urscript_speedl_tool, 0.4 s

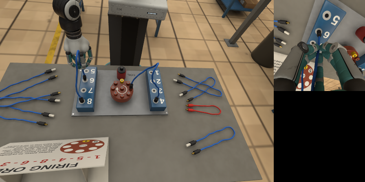R -194 558 486, 4 99 -14, 91 -10 -41, 12, tips 0 -14 147, 13 -4 147, 8 11 147, -8 12 146, -15 -4 144. Base. Camera 1537, 10 84 54, 99 -12 0

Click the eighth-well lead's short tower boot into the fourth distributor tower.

speedl(in_tool([-0.001, -0.005, 0.066, 0.01, -0.30, -0.01]), a=5)
rq_move(239)
set_thumb([0.000, 0.003, 0.000])
set_index([0.000, 0.000, 0.000])
set_middle([0.000, 0.000, 0.000])
set_ring([0.000, 0.000, 0.000])
set_little([0.001, -0.002, 0.008])
set_base([0.000, 0.000, 0.000])
